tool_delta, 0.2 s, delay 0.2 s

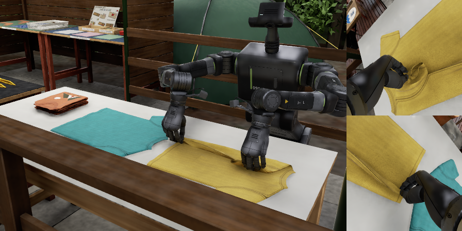R 35 574 1232, 23 91 35, -50 42 -76, 0, tips 18 47 122, 22 59 126, 5 53 124, -12 50 122, -28 52 109. L 262 568 1021, 19 94 29, 51 -35 79, 0, tips 17 -46 121, 22 -58 127, 5 -52 124, -12 -49 122, -27 -50 109. Base. Camera 600, 0 36 93, 100 -1 0

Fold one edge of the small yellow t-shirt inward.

R500499502501500500500t503529483i497476489m500493496r500500500l500500500 L500499504500499500500t503471483i497526489m500507496r500499500l500500500 B500500500
